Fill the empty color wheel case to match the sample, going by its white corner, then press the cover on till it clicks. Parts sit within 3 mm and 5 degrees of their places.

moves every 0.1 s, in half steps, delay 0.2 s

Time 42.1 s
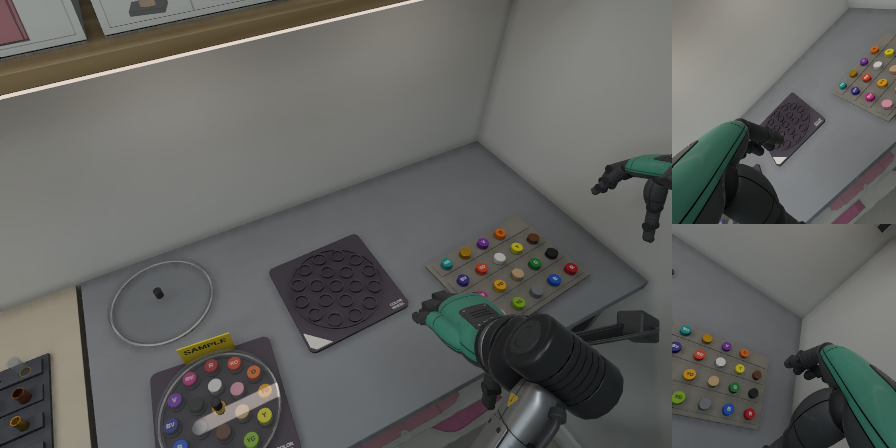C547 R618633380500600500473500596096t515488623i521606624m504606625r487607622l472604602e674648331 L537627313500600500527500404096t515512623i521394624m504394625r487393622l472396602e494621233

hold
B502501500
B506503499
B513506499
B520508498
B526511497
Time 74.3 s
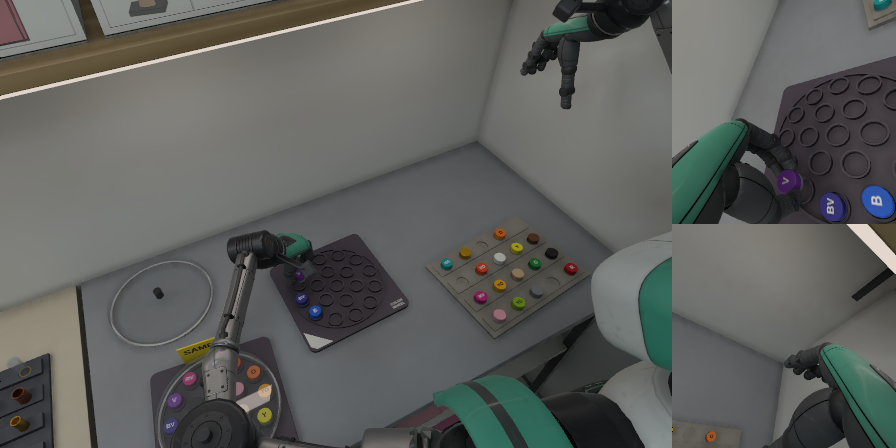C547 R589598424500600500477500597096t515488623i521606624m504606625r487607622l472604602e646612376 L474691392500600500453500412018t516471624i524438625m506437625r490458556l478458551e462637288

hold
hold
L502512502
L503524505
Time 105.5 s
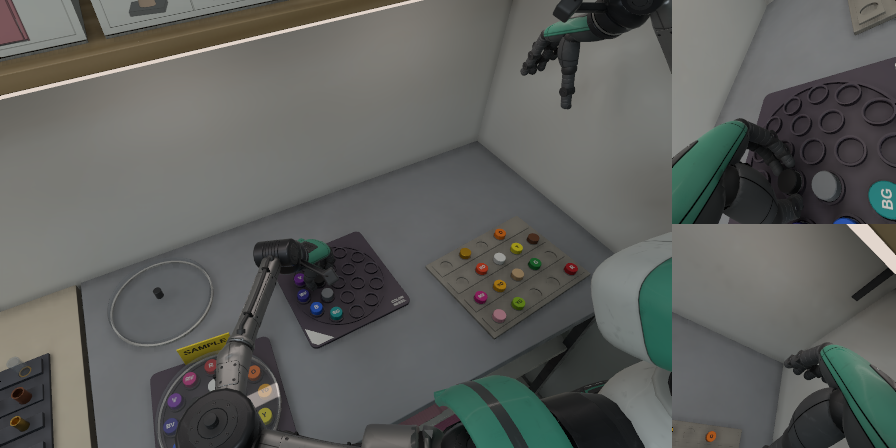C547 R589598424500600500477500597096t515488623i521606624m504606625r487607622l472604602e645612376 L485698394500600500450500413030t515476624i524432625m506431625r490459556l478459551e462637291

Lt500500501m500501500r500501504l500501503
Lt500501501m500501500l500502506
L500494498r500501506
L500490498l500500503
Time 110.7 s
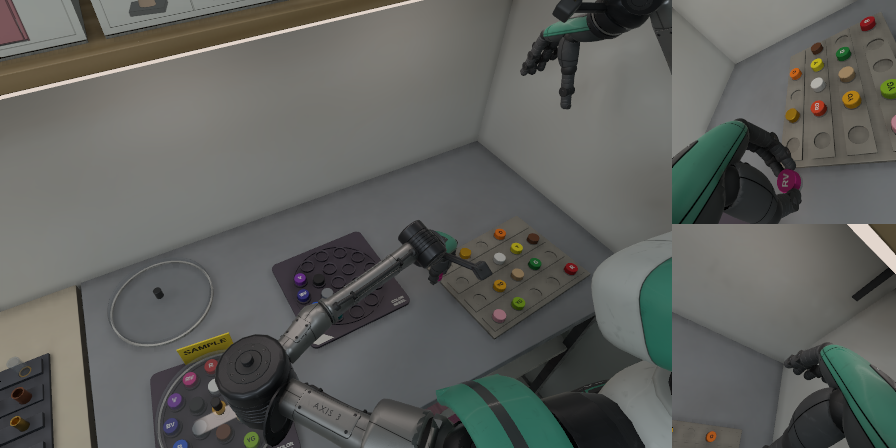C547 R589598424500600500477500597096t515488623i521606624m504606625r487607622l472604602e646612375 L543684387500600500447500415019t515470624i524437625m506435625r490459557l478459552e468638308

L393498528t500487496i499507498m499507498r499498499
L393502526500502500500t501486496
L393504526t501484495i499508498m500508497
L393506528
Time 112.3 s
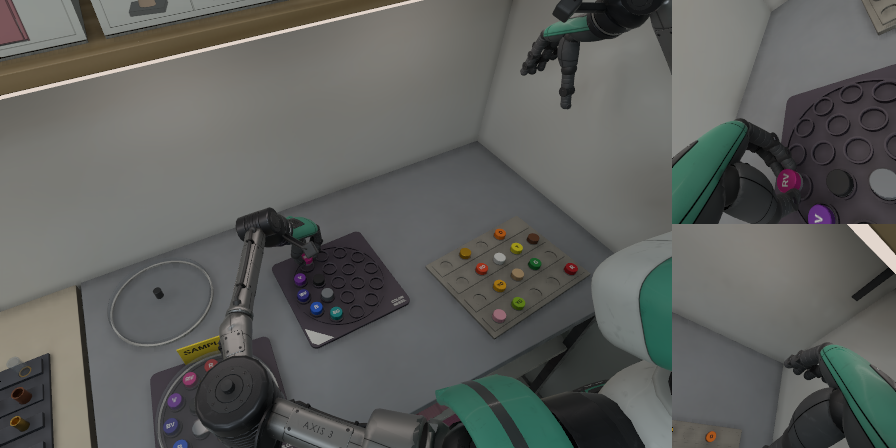C547 R589598424500600500477500597096t515488623i521606624m504606625r487607622l472604602e646612375 L478692405500600500444500417018t515470624i524437625m507436625r490457556l478458551e466638303

hold
L502512502
L503524503
L503526503
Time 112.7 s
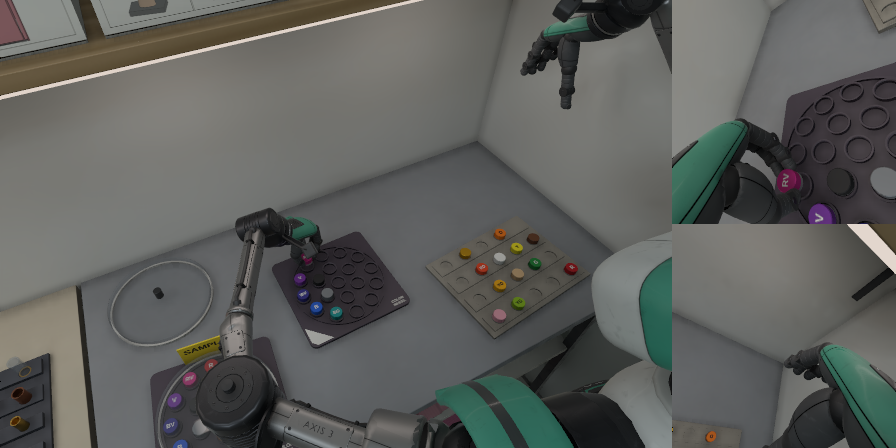C547 R589598424500600500477500597096t515488623i521606624m504606625r487607622l472604602e646612375 L478693405500600500445500417018t515470624i524437625m507436625r490457556l478458551e466638303

L500520502
L500514500
L502510498
L502508500
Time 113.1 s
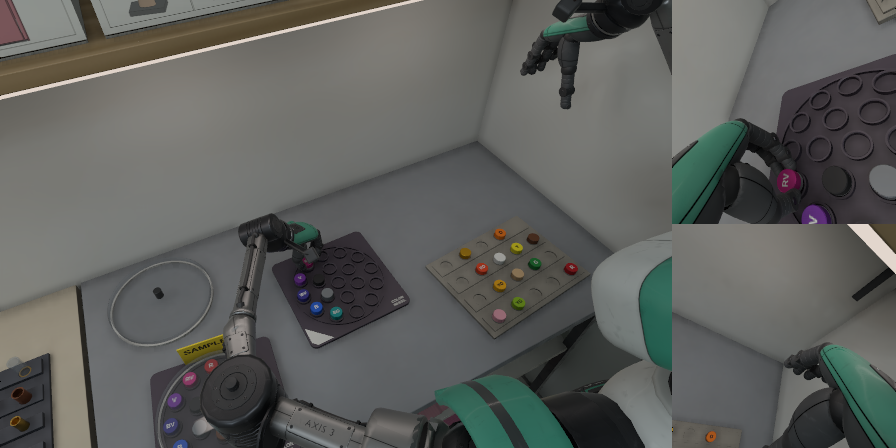C547 R589598424500600500477500597096t515488623i521606624m504606625r487607622l472604602e646612375 L478697406500600500445500417018t515470624i524438625m507436625r490457556l478458551e466640303

L500506500t501488497i499505499m499506499
L500502500t500496499i500502500m500502500
Lt500501500i500499500m500499500
Lt500501500i500499500m500498500
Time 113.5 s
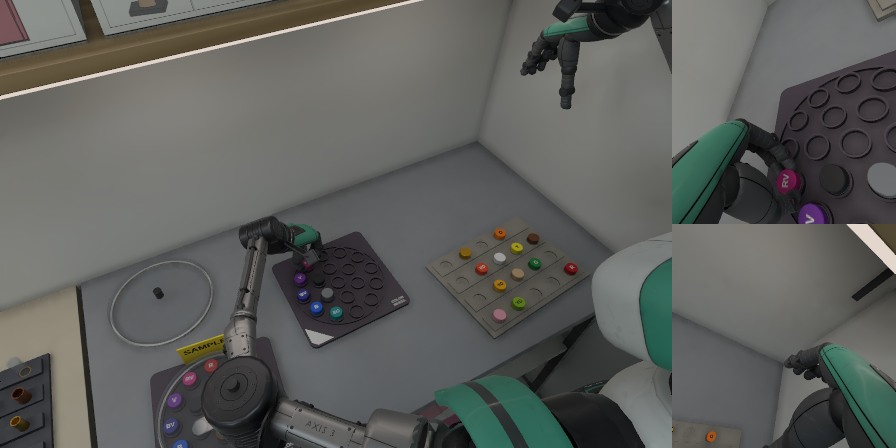C547 R589598424500600500477500597096t515488623i521606624m504606625r487607622l472604602e646612375 L478698405500600501445501417019t515470624i524437625m506436625r490457556l478458551e466640303

Lt500501500i500498500m500497500
Lt500502500i500497500
Lt500503500i500496500m501495501
Lm501495501
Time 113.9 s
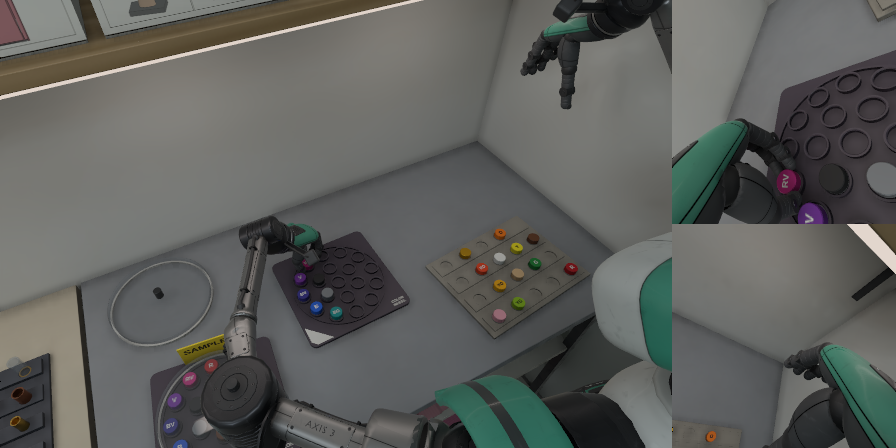C547 R589598424500600500477500597096t515488623i521606624m504606625r487607622l472604602e646612375 L478698405500600501445500417023t515473624i524435625m506434624r490457556l478458551e466640303

Lm501495501
Lm500495501
Lm500499500
Lm500502500
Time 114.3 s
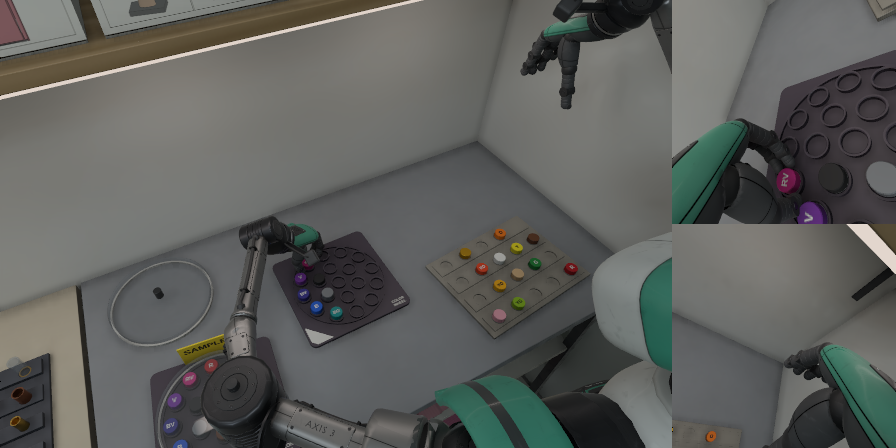C547 R589598424500600500477500597096t515488623i521606624m504606625r487607622l472604602e646612375 L478698406500600500445500417029t514474624i524432625m507429625r490457556l478458551e466640303

Lt501502500
hold
hold
L500496498
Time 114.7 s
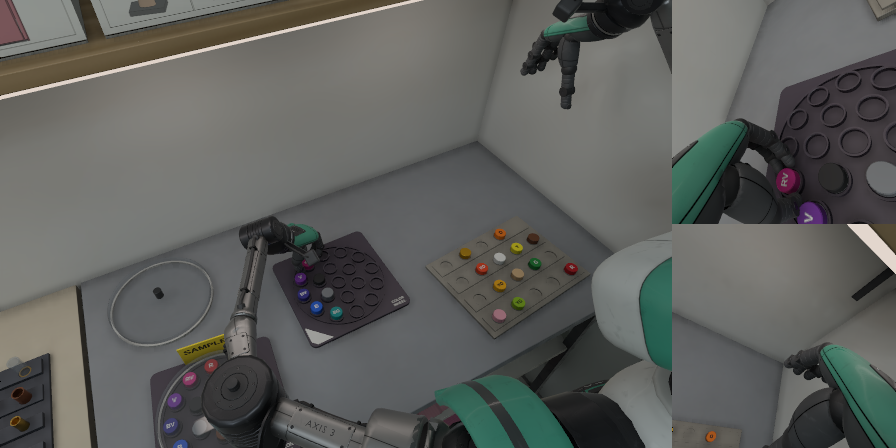C547 R589598424500600500477500597096t515488623i521606624m504606625r487607622l472604602e646612375 L478698406500600500445500417028t515474624i524432625m507431625r490457556l478458551e467640304

L500490498t501503500
L502474498
L508460498
L533454499t500499500r500500501l500500501
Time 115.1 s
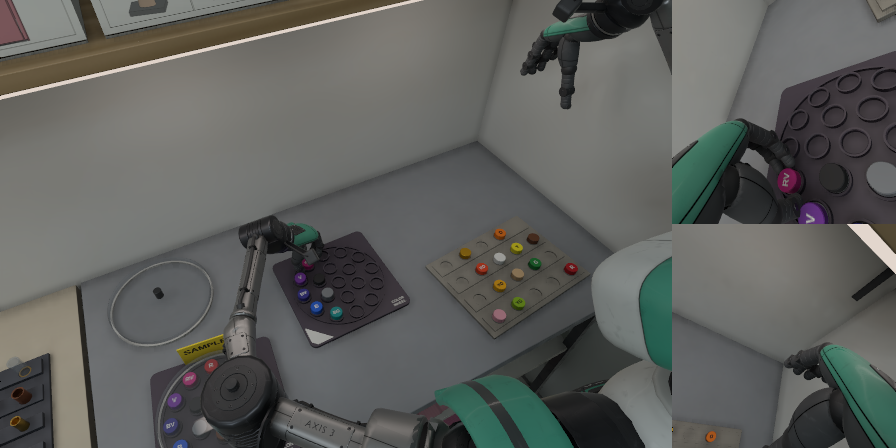C547 R589598424500600500477500597096t515488623i521606624m504606625r487607622l472604602e646612375 L478696405500600500445500417030t515476624i524432625m507431625r490457556l478458551e466640303

L561458499t500501500i500497500m499498500r500502504l500501504
L592466498r500501503l501503504e496482501
L608472499500498500500r500502506l500501504e499486506
L616480497m500499500l500500502
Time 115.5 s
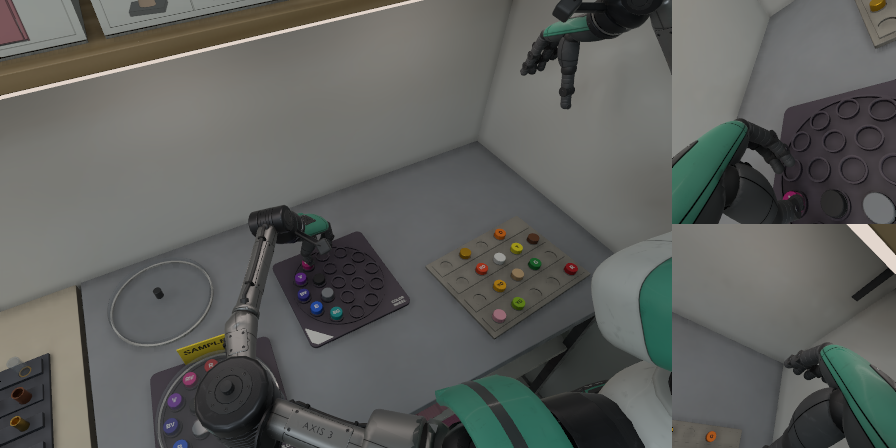C547 R589598424500600500477500597096t515488623i521606624m504606625r487607622l472604602e646612375 L489688405500600500445500417032t515477624i524430625m506430625r490459559l478460554e465637302

L616486497500498500500r500500504l501500502
L616490497500496500500r500499503l501500502
L616492497r500500502
L618496497500496498500r500500502l500500502e519500539
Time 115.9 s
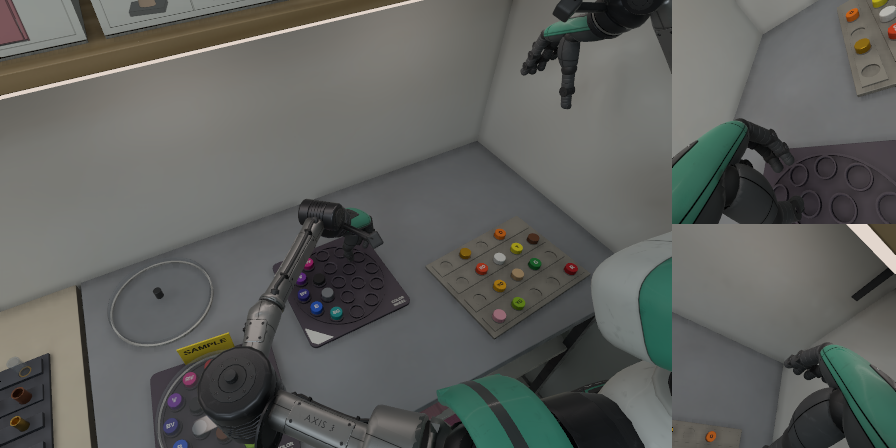C547 R589598424500600500477500597096t515488623i521606624m504606625r487607622l472604602e645612376 L512685404499600500446500416034t515478624i524429625m506429625r490459564l479460557e467636306

L618498497
L618498497500496500500r500501501
L618498497500496500500l501500501
L618500497500496500500
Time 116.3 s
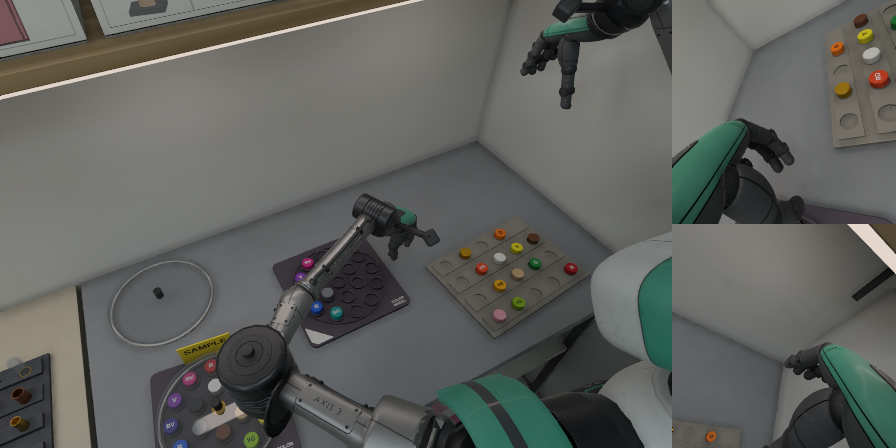C547 R589598424500600500477500597096t515488623i521606624m504606625r487607622l472604602e645612376 L536684403500600500448500414034t515478624i524429625m506429625r490459566l478460559e472637315

L616502497500496500500e547506557
L616506497502496500500e554506558
L616506497502496498500e560508557
L618508497500496498500e568512557
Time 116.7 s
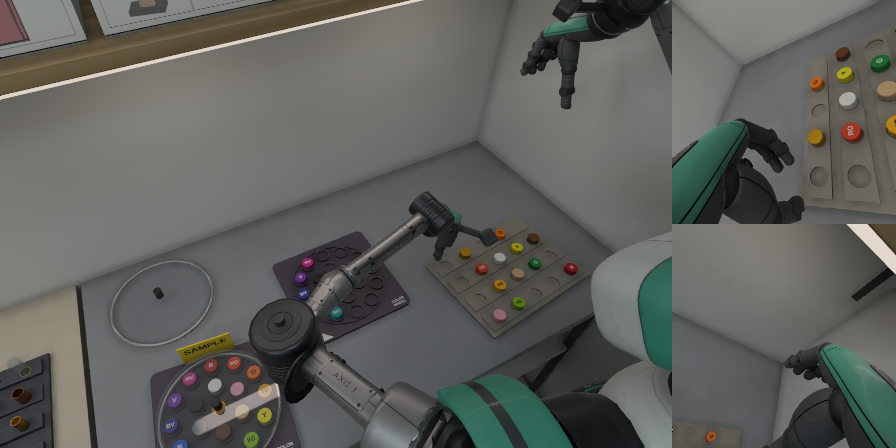C547 R589598424500600500477500597096t515488623i521606624m504606625r487607622l472604602e645612375 L559685403499600500451500413034t515478624i524429625m506429625r490460566l479461559e481638327

L618508497500496500500e576510555
L616510497e581510552
L614514495502496500500e584512545
L605516495e582512537
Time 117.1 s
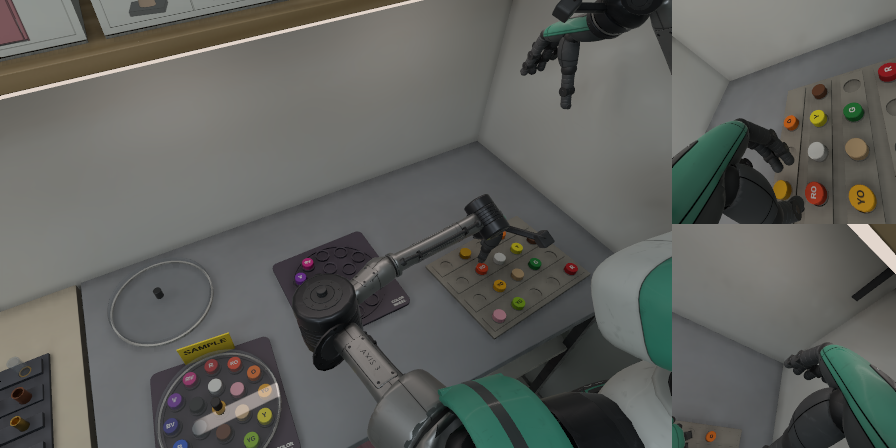C547 R589598424500600500477500597096t515488623i521606624m504606625r487607622l472604602e646612375 L583687402500600500453500412034t515478624i524429625m506429625r490460566l479461559e496641338

L593516496
L575516498500498500500
L559516497
L540514497
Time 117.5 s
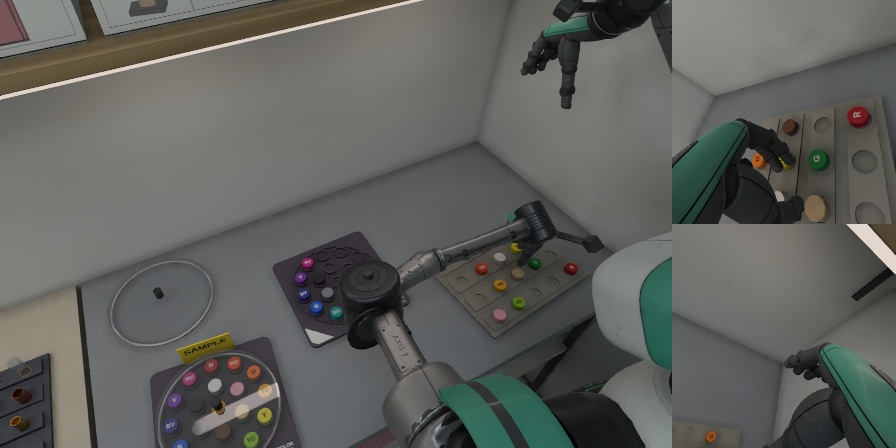C547 R589598424500600500477500597096t515488623i521606624m504606625r487607622l472604602e646612375 L602690401500600500455500411034t515478624i524429625m506429625r490460566l479461559e512643344

L524510499
L512506499
hold
L500500500500498500500
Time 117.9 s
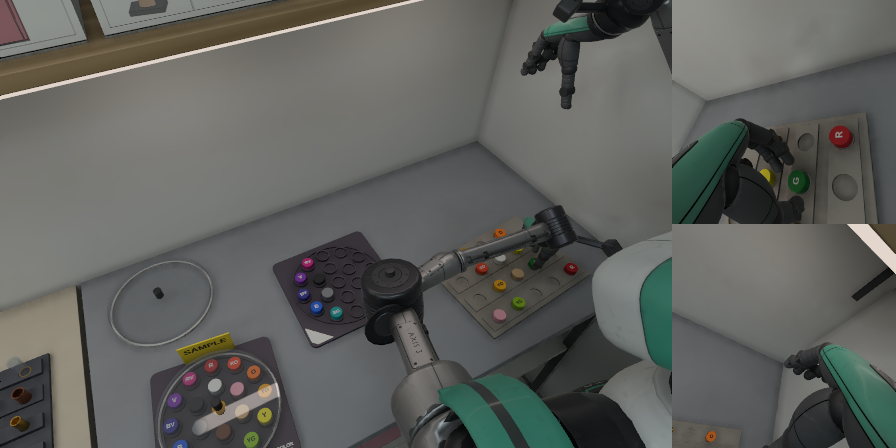C547 R589598424500600500477500597096t515488623i521606624m504606625r487607622l472604602e646612375 L608692401500600500455500411034t515478624i524429625m506429625r490460566l479461559e518644346

hold
hold
L500512500
L500524502
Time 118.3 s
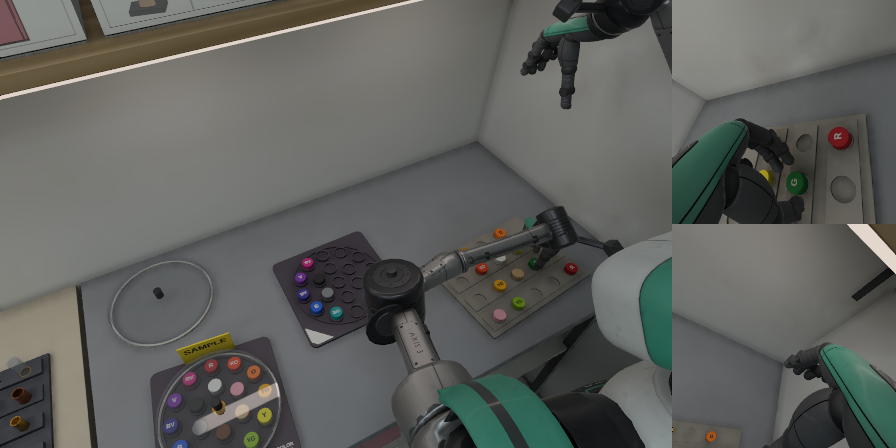C547 R589598424500600500477500597096t515488623i521606624m504606625r487607622l472604602e646612375 L608692401500600500456500410034t515478624i524429625m506429625r490460566l479461559e518644346

L500526502
L500518500t500498500i500503500m500502500
L500510500t500493500i500505500m500505500
Lt500491500
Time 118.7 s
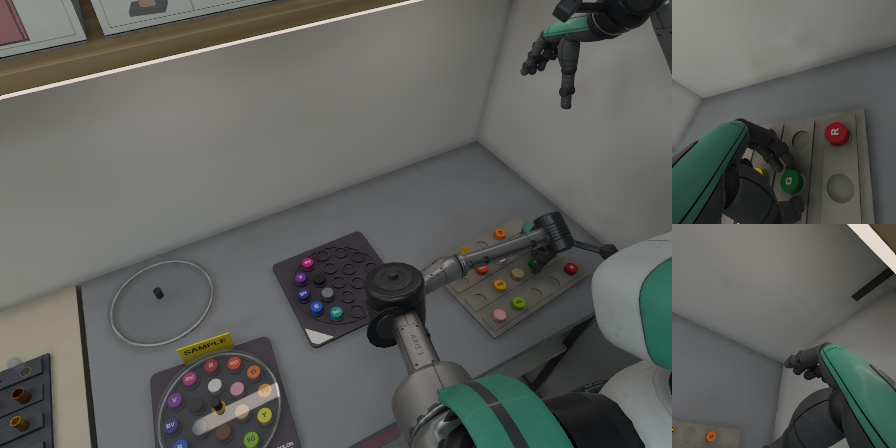C547 R589598424500600500477500597096t515488623i521606624m504606625r487607622l472604602e646612375 L609697401500600500456500410033t515477624i524430625m506429625r490460566l479461559e518646345

L500500500t500497500i500505500m500505500
Lt500498500i500505500m500505500
Lt500501500i500501500m500501500
Lt500493499i499502499m500501499r500499499l500500499
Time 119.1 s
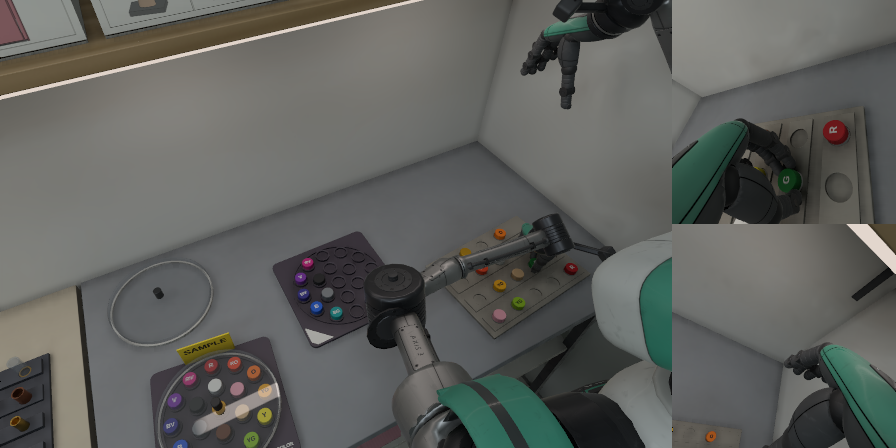C547 R589598424500600500477500597096t515488623i521606624m504606625r487607622l472604602e646612375 L609697401500600500456500410022t515472624i524436626m506435625r490460566l479461559e518647345

Lt501487496i499504498m500504498r500500497l500500497
L500496500t501483495i499507498m500506497
L498480498t501486495i499507498m500507497r500500497
L493462497t501486496i499508498m499508497r500500497l501499498e489478505
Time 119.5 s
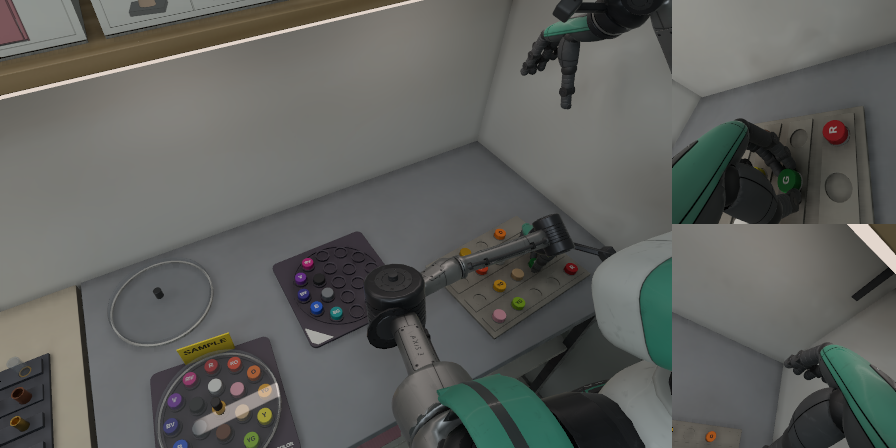C547 R589598424500600500477500597096t515488623i521606624m504606625r487607622l472604602e646612375 L609697401500600500456500410019t515469623i524436625m506435625r490460564l479460557e518647345

L472452492l501499498
L443454484r500500497l501499498
L415462478500502500500r500500497l500500498
L396472474e402486464
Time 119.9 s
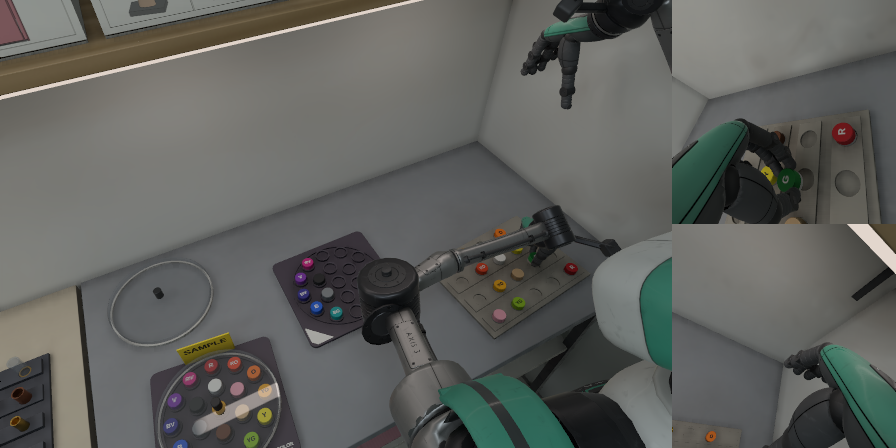C547 R589598424500600500477500597096t515488623i521606624m504606625r487607622l472604602e646612376 L603689400500600500456500410018t515469623i524436625m506435625r490460561l479459555e512643345

L387480472r500499497l500500498e397486453
L387486470e399488442
L386490468498502500500e405490433
L386494468r500499499l500499499e410490426
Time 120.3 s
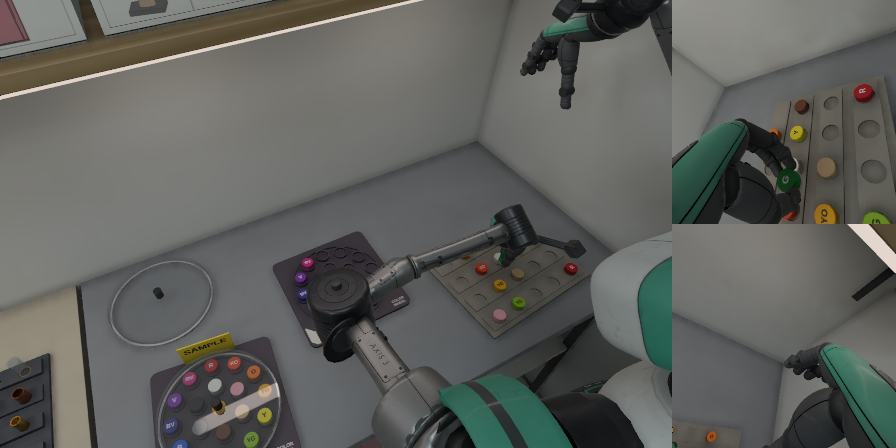C547 R589598424500600500477500597096t515488623i521606624m504606625r487607622l472604602e646612375 L582685394500600501455501411018t515469624i524436625m505435625r490459557l479459552e492640336

L386496468e417488420
L387500470498502500500e424488414
L385502470r499499499e431486409
L387504470500502500500e438484405
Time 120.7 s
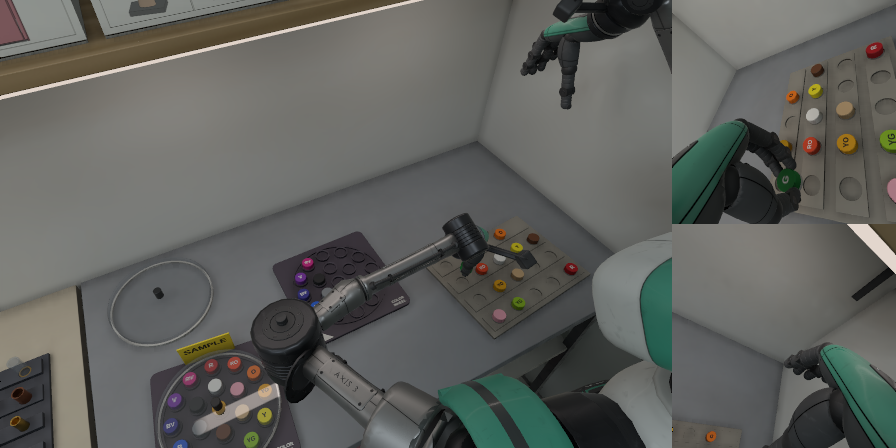C547 R589598424500600500477500597096t515488623i521606624m504606625r487607622l472604602e646612375 L559684388500600500454500411018t515469624i524436625m505435625r490459557l478458551e475638320

L387506470500502500500
L387506470
L387510470498502502500
L391512471
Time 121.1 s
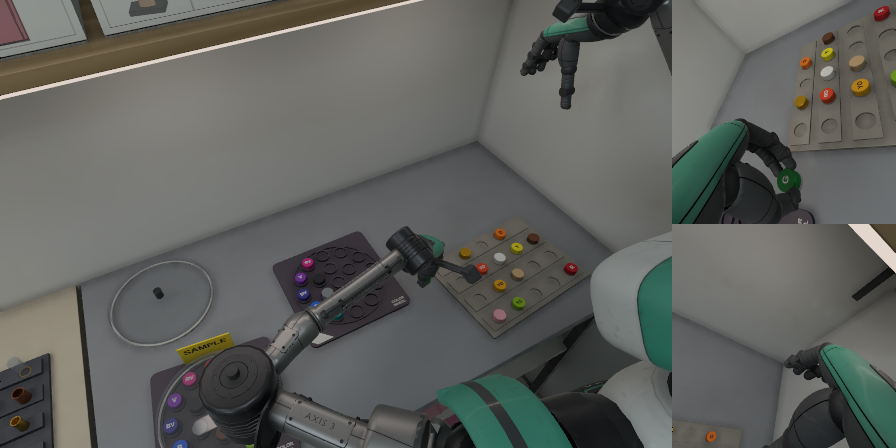C547 R589598424500600500477500597096t515488623i521606624m504606625r487607622l472604602e645613376 L536685382501600501453501412018t515469624i524436625m505435625r490458556l478458551e464635300

L400516473498502500500
L409518475
L426520479500502500500
L443518484
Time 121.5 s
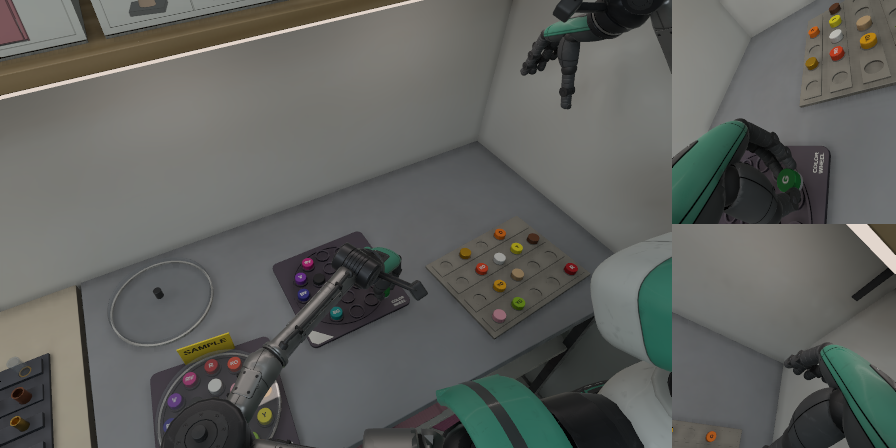C547 R589598424500600500477500597096t515488623i521606624m504606625r487607622l472604602e645613376 L515688377500600500452500412018t515469624i524436625m505435625r490458556l478458551e460632283

L463514490
L476510495
L489506498
hold
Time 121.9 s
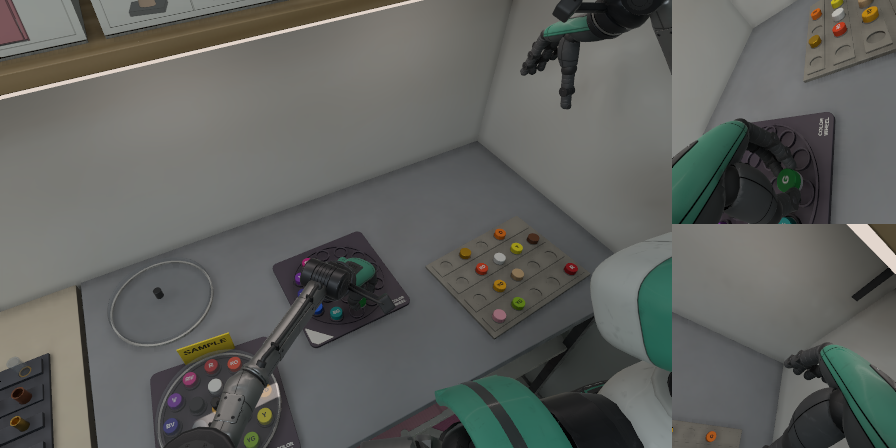C547 R589598424500600500477500597096t515488623i521606624m504606625r487607622l472604602e645613376 L506691375500600501451501413018t515469624i524436625m505435625r490458556l478458551e460630277

hold
hold
L502514498
L502526498
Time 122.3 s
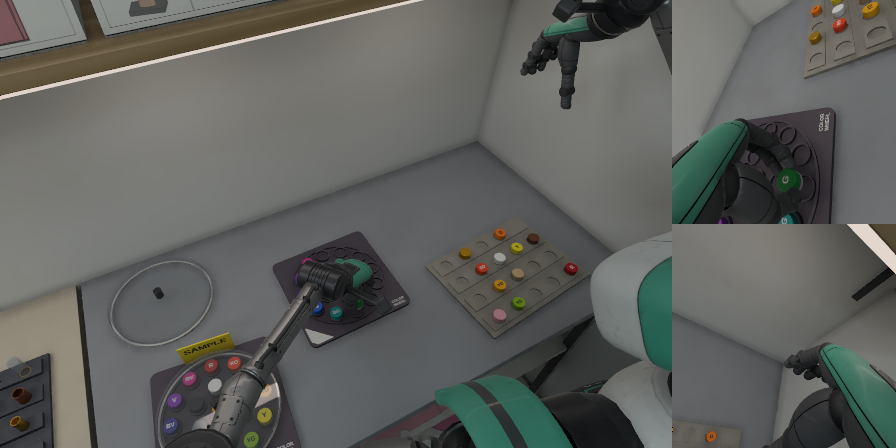C547 R589598424500600500477500597096t515488623i521606624m504606625r487607622l472604602e645613376 L506692375500600500451500413018t515469624i524436625m505435625r490458556l478458551e460630277

L500528498
L500520498
L500514500
L500510500
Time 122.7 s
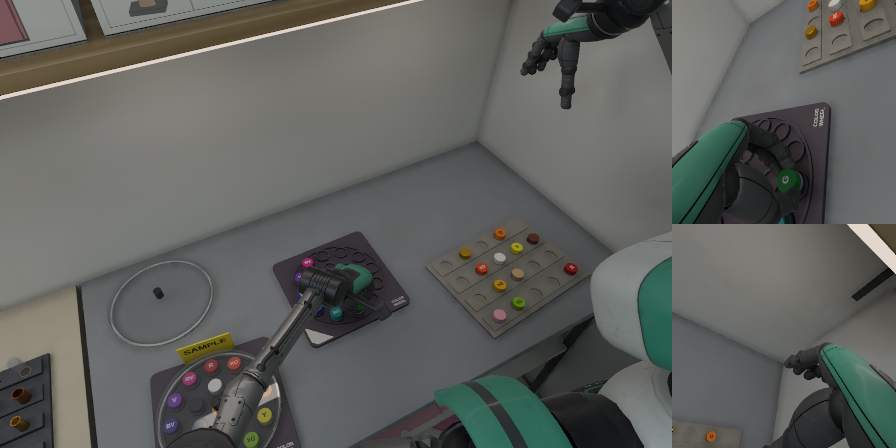C547 R589598424500600500477500597096t515488623i521606624m504606625r487607622l472604602e645613376 L506696374500600500451500413018t515469624i524436625m505435625r490458556l478458551e460632278

L500508500
Lt500489497i499505499m501505499r500499500
Lt500496499i499502499m500502499
Lt500501500i500499500m500499500r500501500
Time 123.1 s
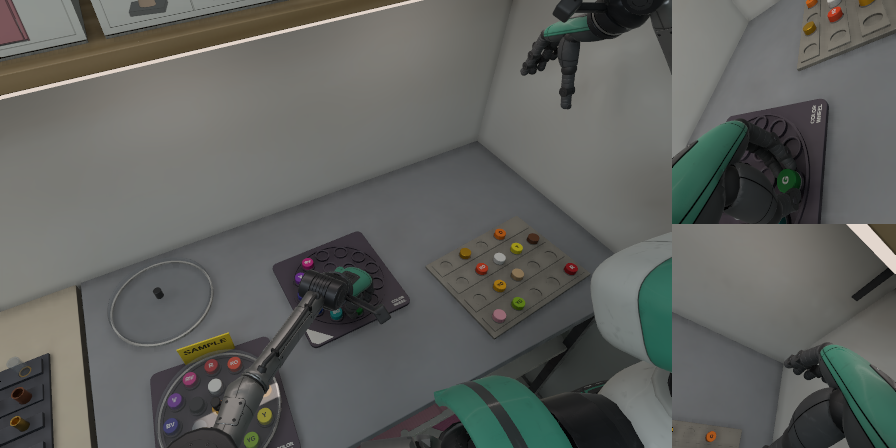C547 R589598424500600500477500597096t515488623i521606624m504606625r487607622l472604602e645612376 L506698374500600501451501413018t515469624i524437625m506436625r490458556l478458551e460632278

Lt500501500i500499500r500501500
Lt500502500i500498500m500498500
Lt500502500i500497500m500497500
Lt500503500i500497500m500496501
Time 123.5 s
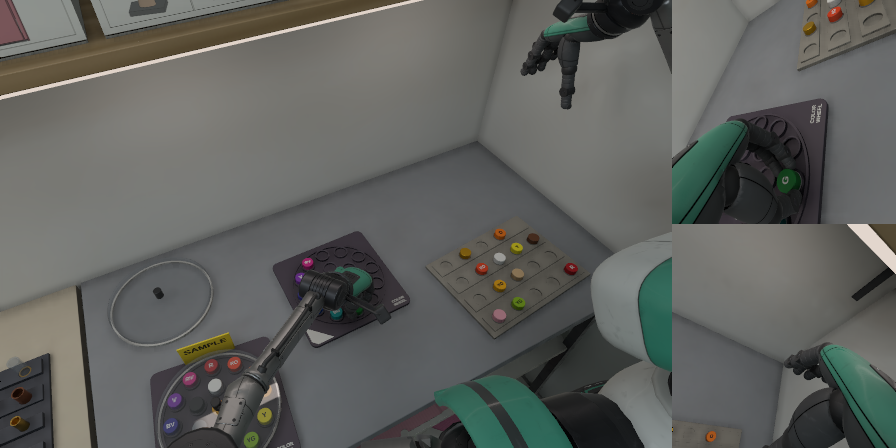C547 R589598424500600500477500597096t515488623i521606624m504606625r487607622l472604602e645613376 L506698374500600501451501413022t515471624i524435625m506435624r490458556l478458551e460632278

Lm500495501
hold
Lm500496501
Lm499496501
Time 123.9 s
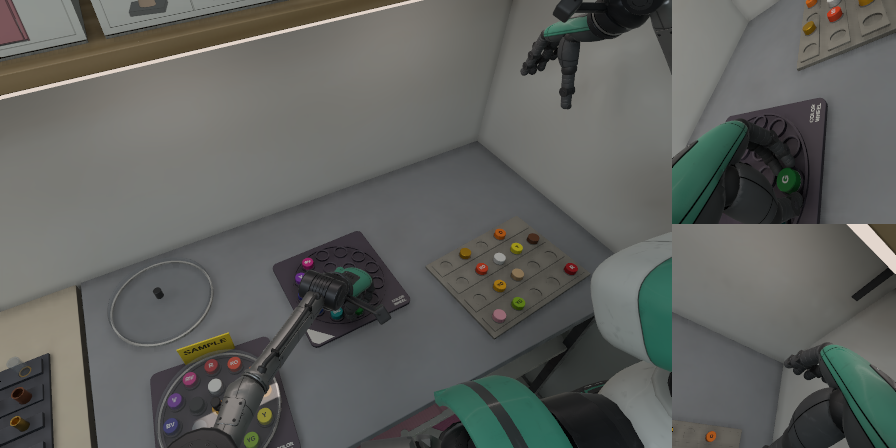C547 R589598424500600500477500597096t515488623i521606624m504606625r487607622l472604602e645613376 L506698374500600500451500413027t515474624i524432625m506432624r490458556l478458551e460632278

hold
Li500499500
L500496500t500501500m501502500r500501502l500501501
L500490500m501503500
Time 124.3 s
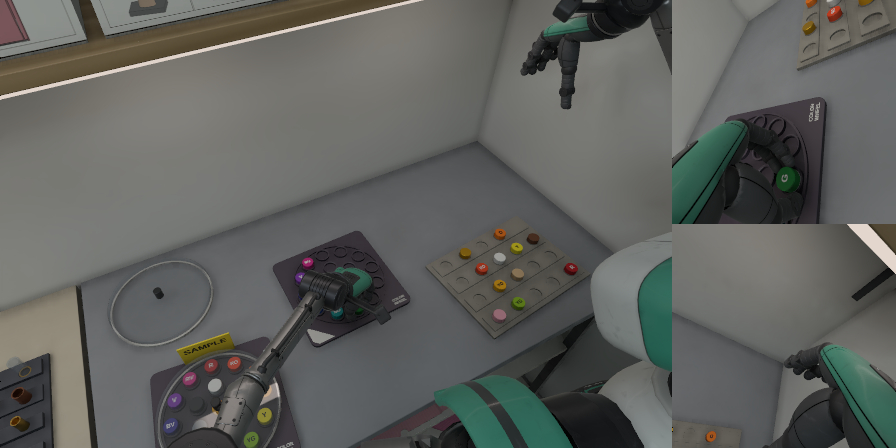C547 R589598424500600500477500597096t515488623i521606624m504606625r487607622l472604602e645613376 L506698374500600500451500413029t515474624i524432625m505428625r490458556l478458551e460632278

L502474500r500501502l500501504
L507460503i500499500m501501500r500500505
L527454512t500501500m501500500r500500505
L554458523t500503500i500498500m500498500r500501504l500500502e503500542
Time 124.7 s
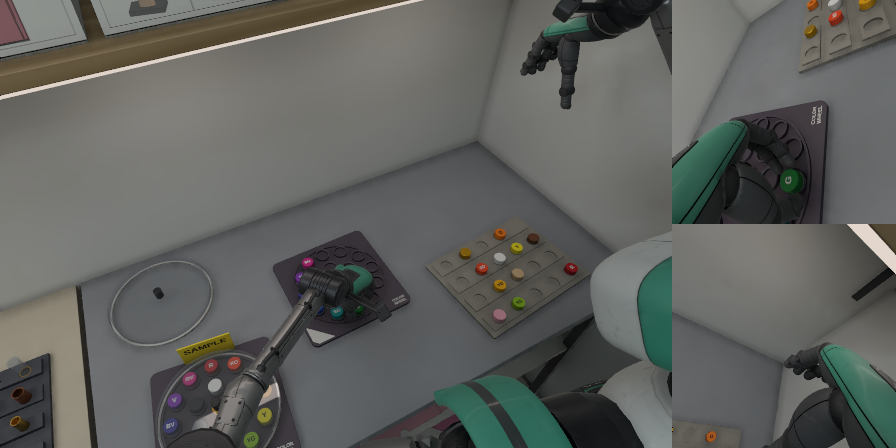C547 R589598424500600500477500597096t515488623i521606624m504606625r487607622l472604602e645612376 L506694375500600501451501413029t515475624i524431625m506431625r490460559l478460555e460631277

L581464535r500501503e506506566
L597472542m500498500r500500502l500500502e512512583
L606482544r500500502e521520596
L606486546500498500500l501500502e528520598
